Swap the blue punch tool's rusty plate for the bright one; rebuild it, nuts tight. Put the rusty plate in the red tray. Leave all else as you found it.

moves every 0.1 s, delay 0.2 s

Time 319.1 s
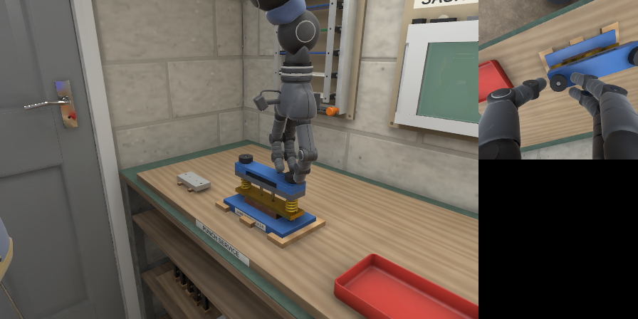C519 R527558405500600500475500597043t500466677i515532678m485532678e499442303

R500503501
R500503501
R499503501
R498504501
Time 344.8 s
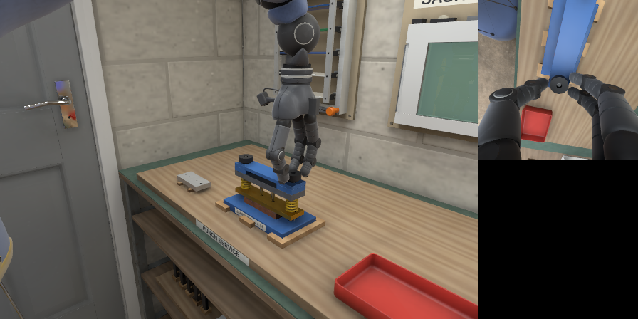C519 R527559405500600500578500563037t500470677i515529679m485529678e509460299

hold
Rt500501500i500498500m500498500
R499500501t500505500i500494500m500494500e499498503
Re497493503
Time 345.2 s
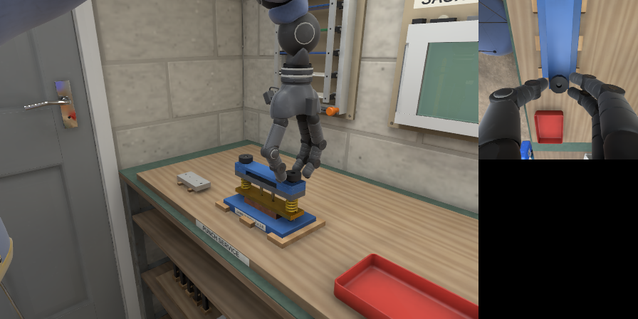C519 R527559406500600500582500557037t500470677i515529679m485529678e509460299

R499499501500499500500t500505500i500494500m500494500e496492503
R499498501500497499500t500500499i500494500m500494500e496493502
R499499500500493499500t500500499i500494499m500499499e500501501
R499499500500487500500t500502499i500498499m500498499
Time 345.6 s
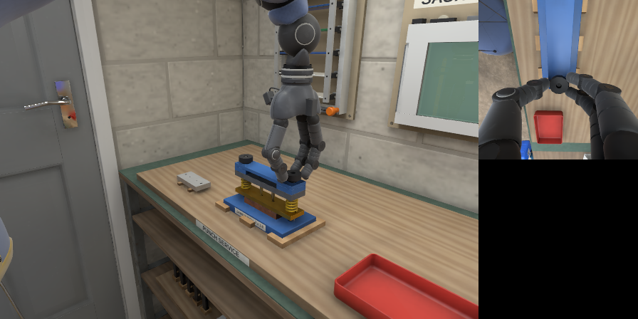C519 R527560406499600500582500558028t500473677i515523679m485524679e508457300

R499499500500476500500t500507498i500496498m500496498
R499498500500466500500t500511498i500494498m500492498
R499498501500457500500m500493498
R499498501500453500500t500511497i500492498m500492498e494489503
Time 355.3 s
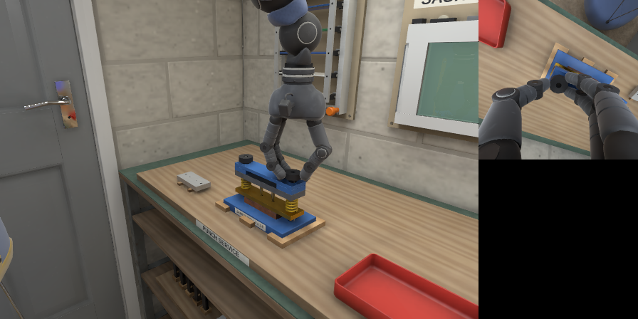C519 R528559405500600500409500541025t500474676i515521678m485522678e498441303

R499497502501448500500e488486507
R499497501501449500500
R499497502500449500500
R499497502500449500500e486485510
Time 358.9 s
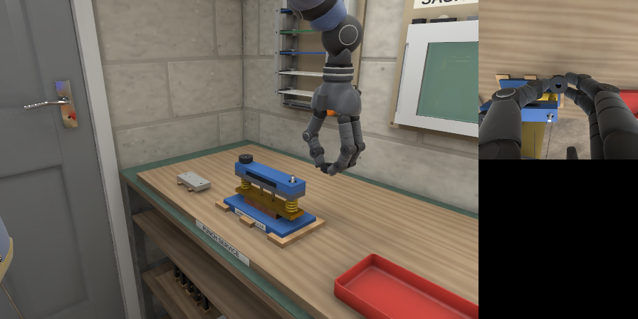C519 R551561417499600500552501414025t500473677i515521678m485522678e497444323

R503541503500532499500
R500538500500526499500
R499531501500519499500
R498521500500511499500
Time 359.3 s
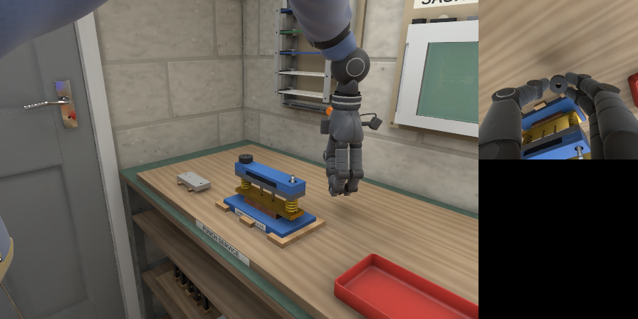C519 R557577420499600500502500400025t500473677i515521678m485522678e506459326

R498513500500505499500
R499508501500502500500
R499506501500501500500
R499504501
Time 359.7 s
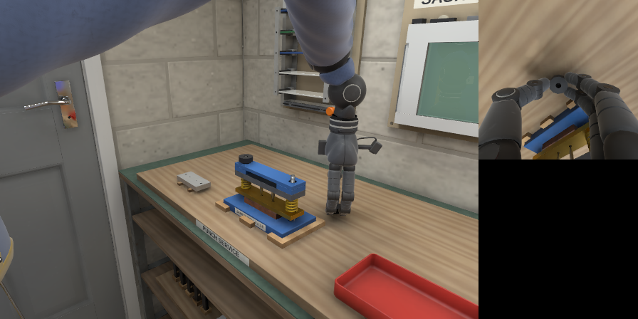C519 R557587420500600500482500402025t500473677i515521678m485522678e510467325

hold
hold
Rt500508498i500493498m500494498
Rt500503499i500498499m500498499
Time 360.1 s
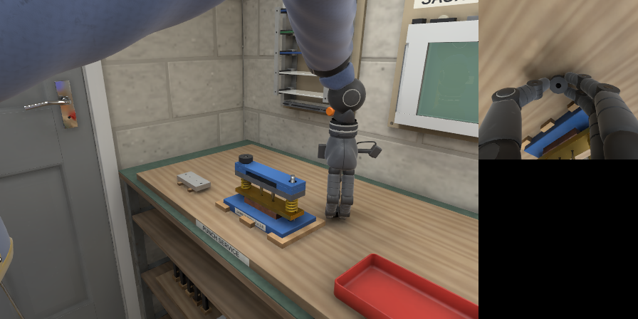C519 R557589420500600500481500402025t500473677i515521678m485522678e510468325

Rt500499500i500501500m500501500
Rt500498500i500502500m500502500
Rt500496500i500503500m500503500
Rt500495500i500504500m500504500
Rt500492500i500510500m500508500
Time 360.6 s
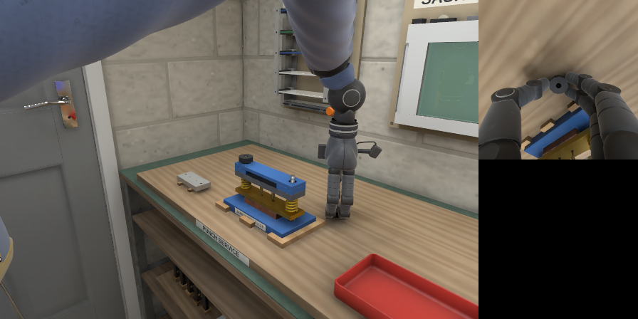C519 R557589420500600500481500402029t500472676i515523678m485524678e510469325

Rt500492500i500510500
R498494500500501500500t500493500i500509500m500507500
R499488500500503500500i500506500
R499475500500509500500t500502500i500501500m500501500
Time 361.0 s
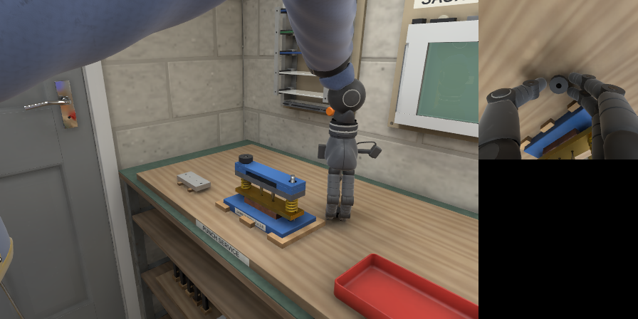C519 R557589420500600500481500402042t500465676i515530678m485530678e510469325

R499464501500516500500t500504500i500498500
R499452501500524500500m500499500e492483500
R498446501499531500500e489479503
R496446501499537500500t500501500e485474506
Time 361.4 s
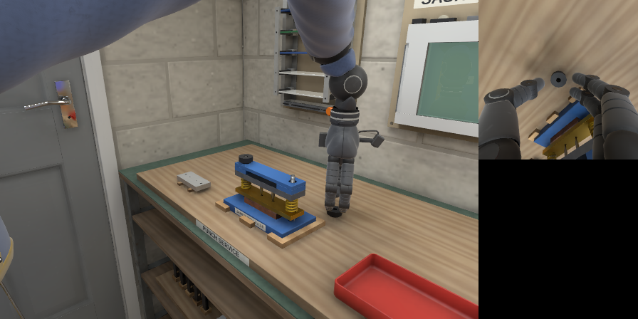C519 R557578420500600501464501407046t500465676i515534678m485533678e508463323

R492452503499541500500e483473507
R483461506499541500500e485477506
R476469508499540500500e492488503
R471478509499540500500e499499500
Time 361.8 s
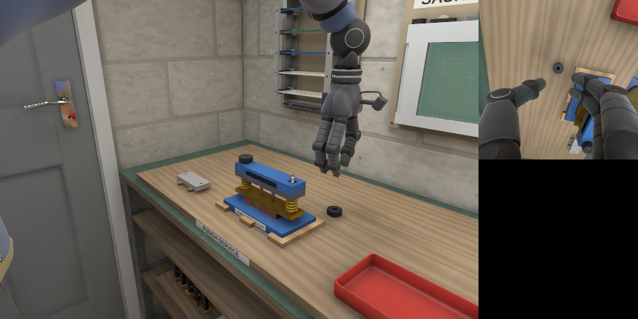C519 R555559420500600500425500434044t500466676i515532678m485532678e503453324

R466486510500541500500e503504499
R463493511500541501500e504507500
R462496512500541501500
R461498512499540500500
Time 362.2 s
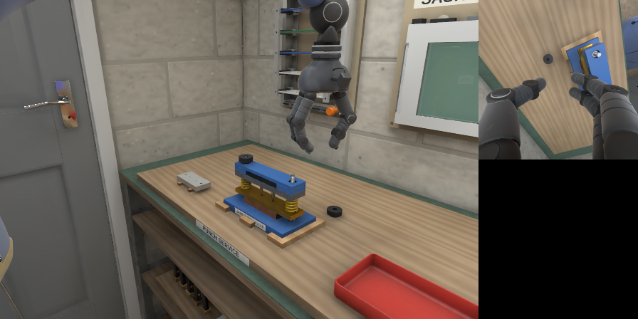C519 R544549424501600500401501487044t500466676i515532678m485532678e501450323

R461499512499538500500
R460499513500537501500e502505506
R460499513500536501500e493491507
R458499512500535501500e484478510
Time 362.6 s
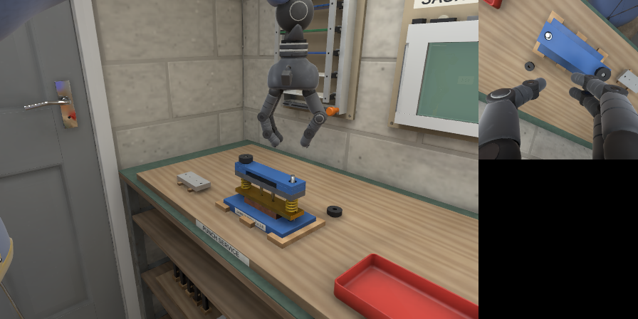C519 R528548429501600500411501545044t500466676i515532678m485532678e503453323

R460499512500533500500e480474511
R466504510500528500500e483478510
R474510507500522501500e493492508
R485517504500517501500e505508504
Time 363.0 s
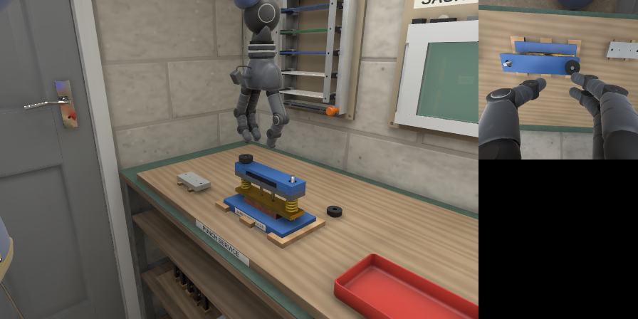C519 R509549435501600500448501586044t500466676i515532678m485532678e495442328

R493521502500512501500e511517503
R497521501500507501500e511517502
R498516501501504500500e508513501
R498508501
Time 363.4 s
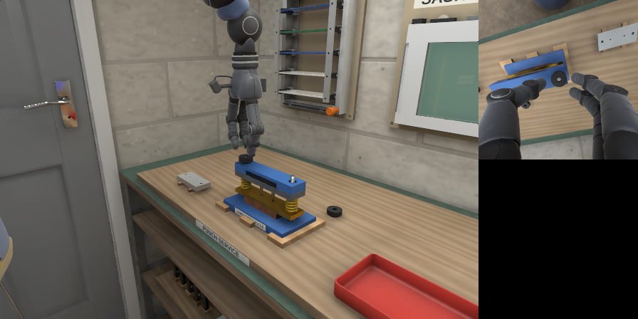C519 R504557436500600499469501595044t500466676i515532678m485532678e497446330

R498502500500501500500
R499499500
hold
hold
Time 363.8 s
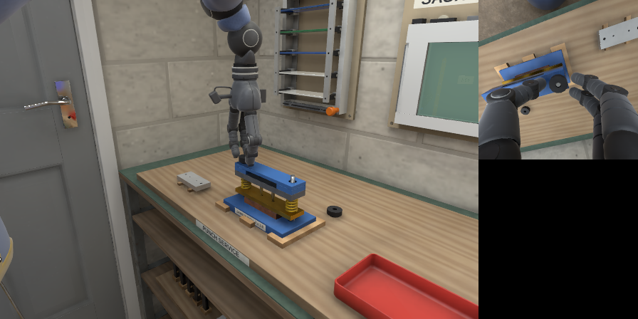C519 R503560436500600500472500596044t500466676i515532678m485532678e498448330

hold
Rt500504500i500496500m500495500
R499499501500499500500
Rt500504500i500496500m500495500
Rt500504500i500496500m500495500
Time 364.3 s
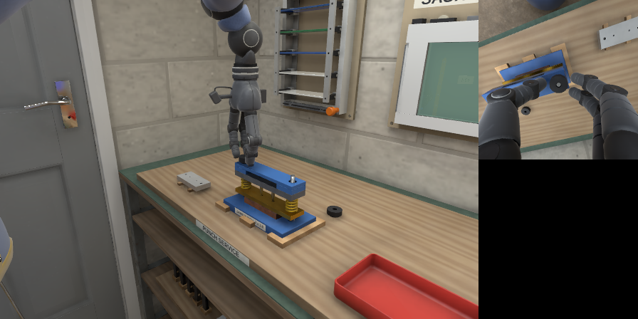C519 R504560436500600500472500596040t500468676i515531678m485530678e498448329

Rt500504500i500496500m500495500
R498499501500499500500t500504500i500496500m500495500
R498499501500498500500t500504500i500496500m500495500
R499499501500497499500t500499500i500496500m500495500
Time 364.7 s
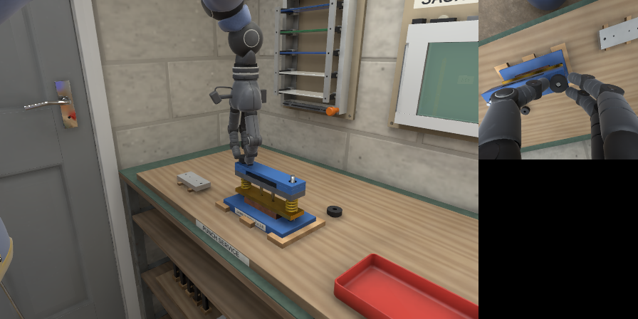C519 R504560436500600500471500596030t500473676i515526678m485525678e498448330

R499499501500494499500i500496500m500501500
R499499500500490500500i500496501m500501500
R499499500500486500500i500496501
R499499500500481500500i500499500
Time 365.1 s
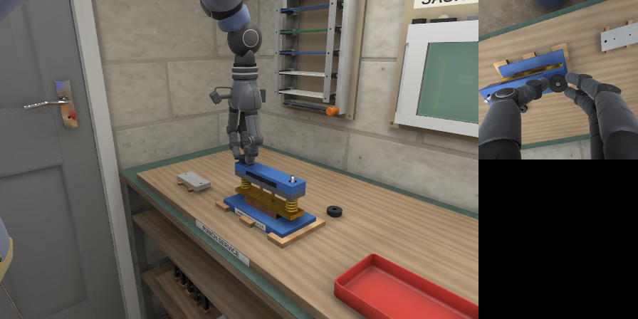C519 R504560436500600500462500593028t500471677i515521678m485523678e498447330

R499499500500472500500t500509497i500493497m500492497e494492503
R499499500500464500500t500516495i500488495m500487496
R499499501500456500500t500517494i500486494m500487495e489487504
R500499501500451500500t500520492i500482493m500486495
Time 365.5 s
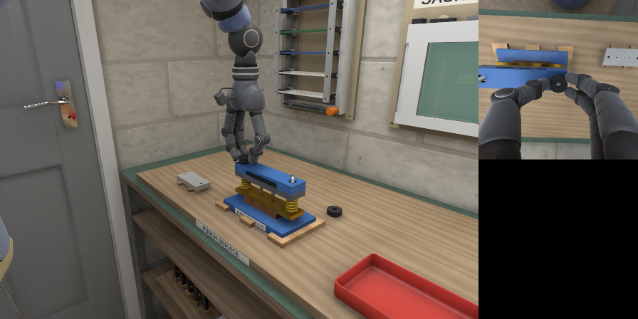C519 R504560436500600500435500576026t500473676i515521678m485522678e496445330

R499498500500448500500t500522491i500480492m500487495e486484505
R499498500501448500500t500525489i500477490m500484494
R499498500501448500500t500525490e485483505
R500498500500448500500i500477491
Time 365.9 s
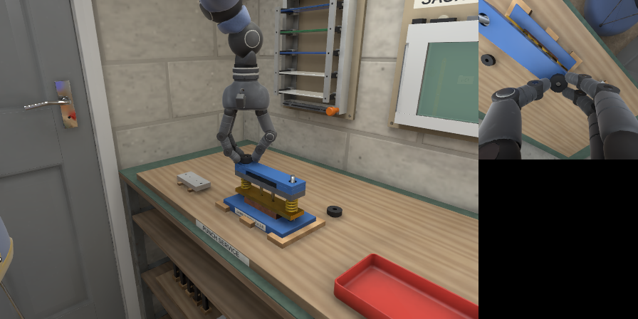C519 R504560437500600500401500514022t500475675i515521678m485518677e491439332

R500498500500447500500
R500498500501447500500e482485507
R500498501501447500500
R500497501501447499500
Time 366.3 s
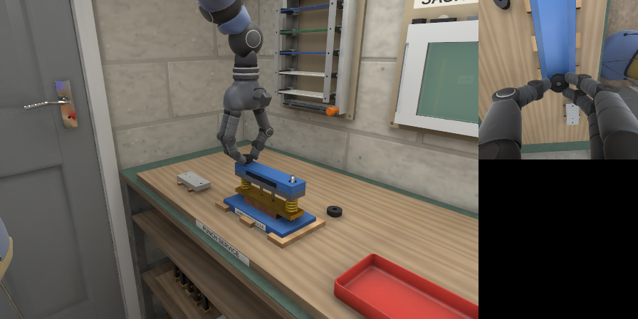C519 R504560437499600500425499434022t500476675i515521678m485519677e482429335

R500498501501446500500
R500498501501446500500e479484511
R500498501501445500500
R500498501501445499500
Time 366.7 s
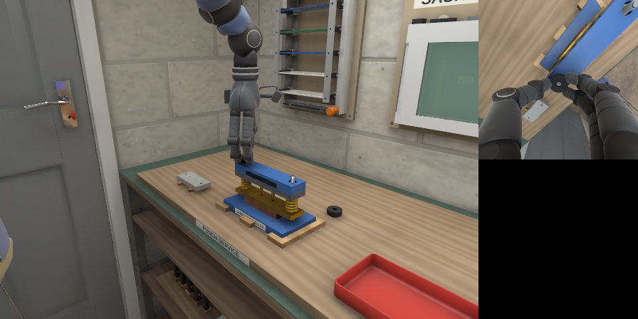C519 R504560437499600500495500400022t500476675i515521678m485519677e473423339

R500498501501446500500
R500498502501446500500e477489514
R500498502501445500500
R499498502501445500500
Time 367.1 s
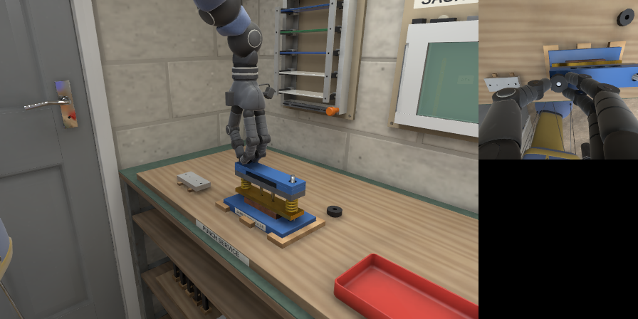C519 R503560436499600500560500420022t500476675i515521678m485519677e466418343

R499498502501445500500
R499498502501445500500
R499498502501459500500
R499498502500481500500
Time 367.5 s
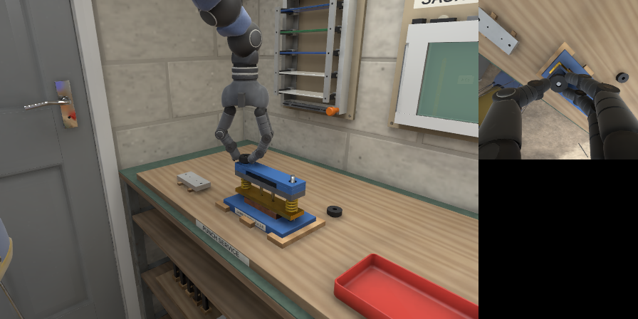C519 R503560436500600500600500499022t500476675i515521678m485519677e453412350

hold
hold
R499499501500500500500
hold
hold
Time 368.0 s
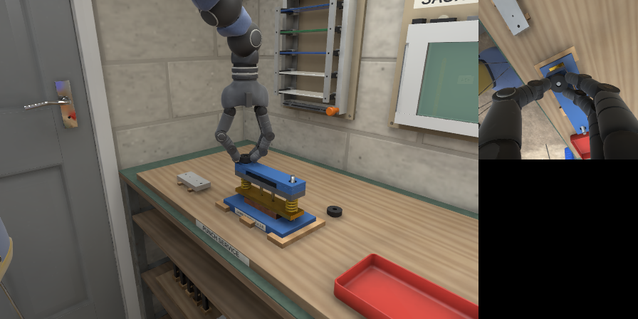C519 R504560436500600500599500516022t500475675i515521678m485519677e450412352

hold
R499499500500500500500
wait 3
R499498502t500522491i500479491m500486495e507504499
R499498502500501501500t500510497i500490497m500493498e511505496
R499498502t500499500i500501500m500501500e513505495
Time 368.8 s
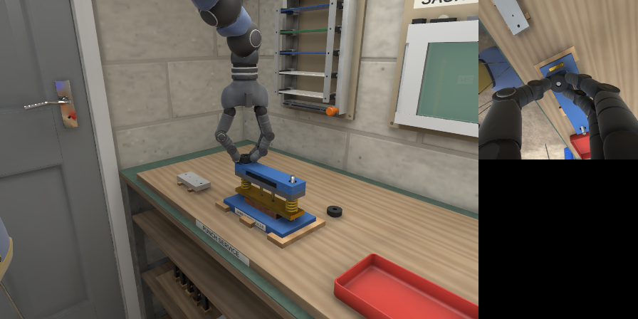C519 R504560436500600500599500516022t500476675i515521678m485519677e450412352

R498498502500501500500t500498500i500502500m500502500e512505495
R498498502500502500500t500498500i500503500m500503500e512505495
R498499502500503500500t500497500i500504500m500504500e513506495
R498499501500507500500t500496500i500507500m500507500e518508492
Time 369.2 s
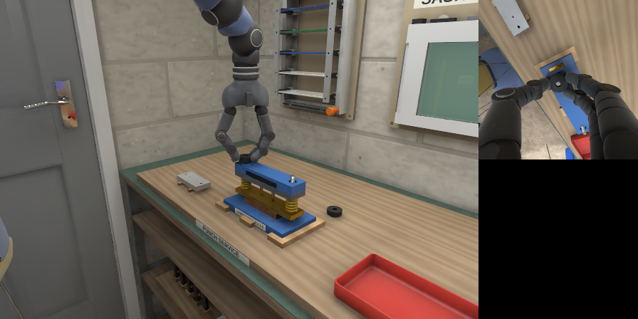C519 R504560436500600500599500515026t500473676i515523678m485520677e454413349

R498499501500513500500t500496500i500505500m500508500e525512488
R499499501500524500500t500499501m500507501e534518483
R500500501500534500500m500503501e540524482
R499500500499544500500
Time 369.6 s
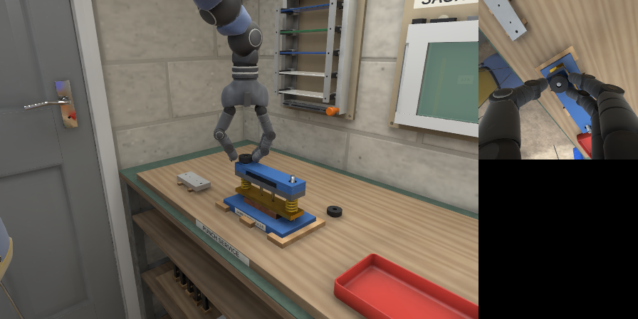C519 R503560437500600500600500504036t500469676i515529678m485527677e461415345

R498499501499550499500
R498498502499552499500m500499500
R499499501499553500500
R500500501499553500500
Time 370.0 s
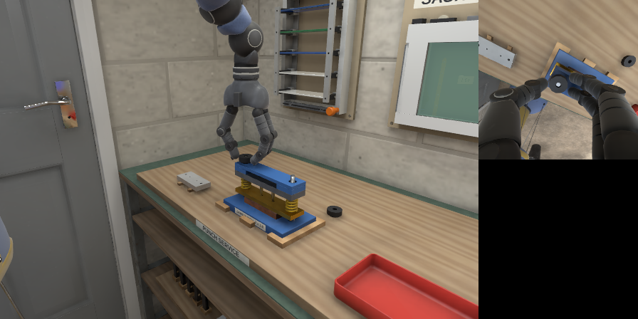C519 R504560437500600500584501446038t500469677i515529678m485530678e474423338

R499500501499553500500
R499499500500553499500
R499499500500553499500e517517496
R499499500499553500500
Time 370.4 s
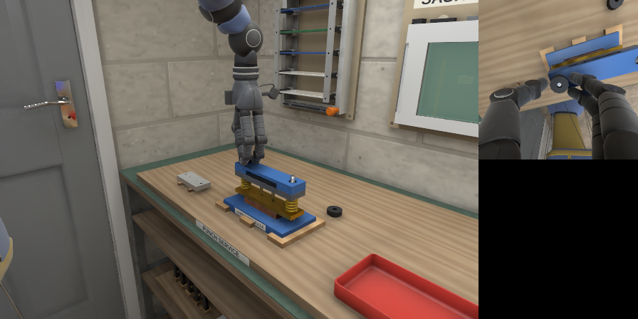C519 R504560437500600500511500401037t500469677i515529678m485529678e486433333

R499499501499553500500
R499499501499552500500
R499499500499551500500e512515499
R499500500500547500500e506508500
